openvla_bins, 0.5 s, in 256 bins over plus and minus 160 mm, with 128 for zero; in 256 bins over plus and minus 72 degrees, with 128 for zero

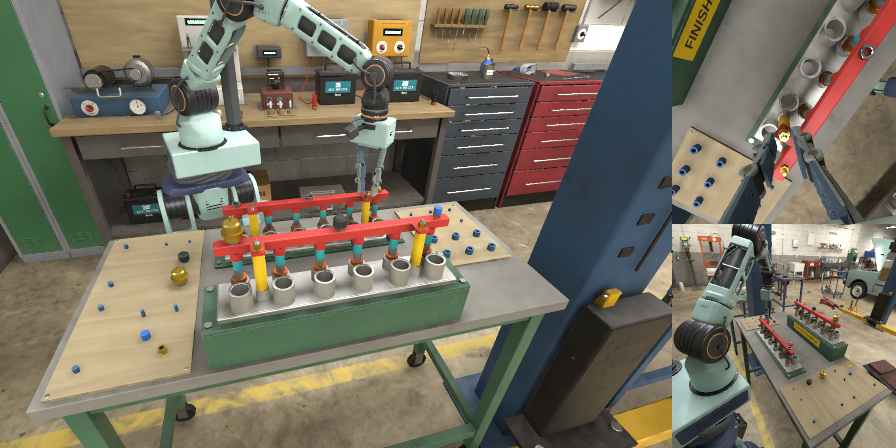R 85 -99 918, -3 84 54, -88 -27 38, 24. Base. Camera 567, 3 -84 -54

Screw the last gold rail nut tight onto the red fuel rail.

71 139 86 128 124 126 52 128 128 128
